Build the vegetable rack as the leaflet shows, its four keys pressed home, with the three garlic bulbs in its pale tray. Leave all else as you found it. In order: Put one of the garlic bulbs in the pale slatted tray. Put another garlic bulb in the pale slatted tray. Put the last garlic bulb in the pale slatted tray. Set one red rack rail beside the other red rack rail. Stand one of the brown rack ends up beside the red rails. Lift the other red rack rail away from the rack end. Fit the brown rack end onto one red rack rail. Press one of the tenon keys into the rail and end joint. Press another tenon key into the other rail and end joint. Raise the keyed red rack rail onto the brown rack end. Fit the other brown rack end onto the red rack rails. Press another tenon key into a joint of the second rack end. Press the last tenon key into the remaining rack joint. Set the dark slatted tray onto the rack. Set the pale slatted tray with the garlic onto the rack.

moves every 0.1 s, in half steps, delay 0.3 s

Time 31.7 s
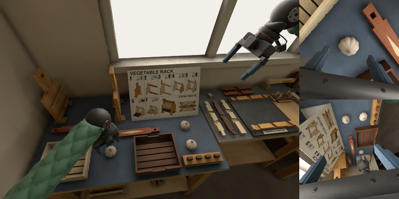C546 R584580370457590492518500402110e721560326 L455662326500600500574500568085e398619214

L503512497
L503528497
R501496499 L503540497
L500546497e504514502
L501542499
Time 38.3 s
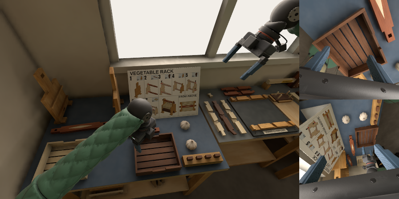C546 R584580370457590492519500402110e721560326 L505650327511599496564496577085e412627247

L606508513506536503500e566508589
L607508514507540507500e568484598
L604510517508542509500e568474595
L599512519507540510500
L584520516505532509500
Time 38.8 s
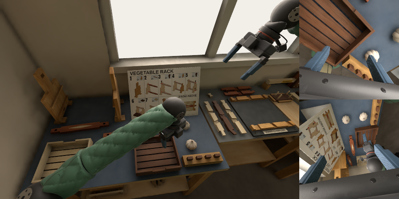C546 R585580370457590492519500402110e721560326 L532652331510599496582494557085e424627267

L565528513504524507500
L535532508503516503500
L518530502501512499500
L504518499501506499500
hold
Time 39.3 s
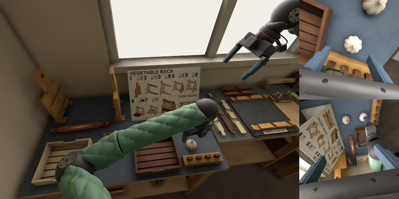C546 R585580370457590492519500402110e721560326 L558659336499600499597501526085e444626289

hold
L500496497500500500500
hold
L497506497
L494520497
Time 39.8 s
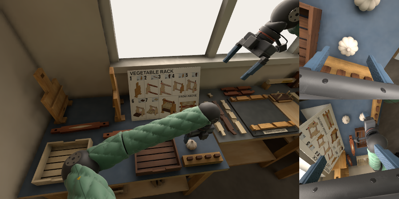C546 R585580370457590492519500402110e721560326 L559663336500600500598500522085e445627289

L496534496
L497544497
L497546497
L499538496
L500522497
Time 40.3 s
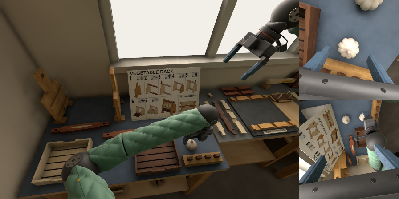C546 R585580370457590492519500402110e721560326 L559668336500600500598500522085e445631287

L499508499
L497500497500500500460
L497498497500500500460
L499496499500500500460
L499496499500500500460
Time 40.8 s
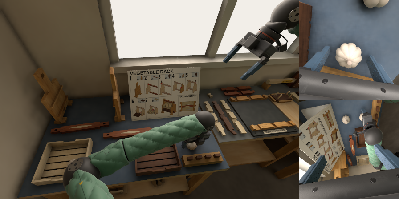C546 R585580370457590492519500402110e721560326 L559676336500600500598500522085e445634285

L499496499501500499490
L500498497501500499490
L500486497500500500490e501492507
L499468499e503482511
L490452498500498500500
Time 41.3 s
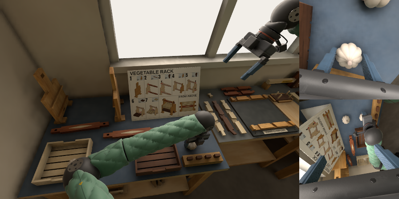C546 R585580370457590492519500402110e721560326 L559676336500600500598500522056e444634285

L476444495500492500500
L451446492501488501500
L422450488501486504500
L400456488501482504500
L389466487501478507500e429466443
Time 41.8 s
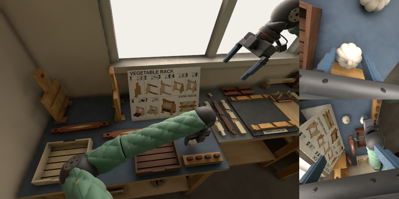C546 R585580370457590492519500402110e721560326 L555666336500600500597500526056e440628284

L386478487503476509500
L384486491504474507500
L384492491504472507500
L381496491504470507500
L381498491504470504500e447480421
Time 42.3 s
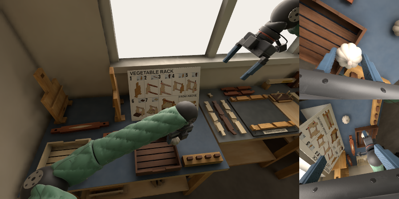C546 R585580370457590492519500402110e722560326 L527657333494600502590505544056e421619267

L384498491503472500500e450474421
L386498490501474499500
L386496490501476499500
L387494489503478497500
L384494489502480496500
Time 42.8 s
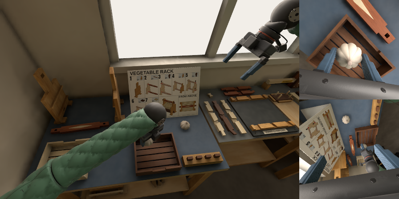C546 R585580370457590492519500402110e722560326 L498657331490599503576506565056e408614248

L389494487500484497500
L386494487500484497500e475470430
L387494486499486496500
L387492486499486496500
L387494486500486497500
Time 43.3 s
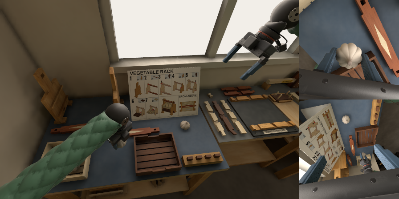C546 R584579370457590492519500402110e721560326 L463656328493600502560503580056e396605220

L386494484500488497500
L386498484500488497500
L387500483500488497500
L396502486500488497500
L404508486499488499500
